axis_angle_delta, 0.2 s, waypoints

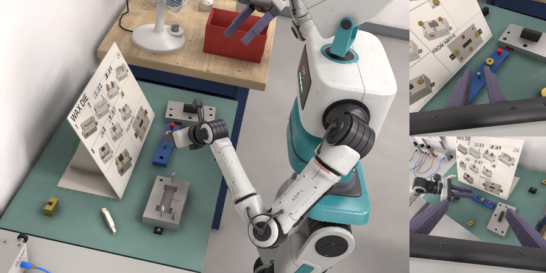R 330 -250 342, 57 51 -65, 37 -86 -35, 128. L 491 -33 81, 49 -59 -64, -77 -64 0, 29. Base. Camera 424 1259 1150, -2 -78 -63, -99 -7 13

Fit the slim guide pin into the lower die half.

right position: 0.0 0.0 0.0
left position: 0.7 -0.9 -2.2; rotation: 0.22 0.97 -0.12 0.1
base: 0.0 0.0 0.0
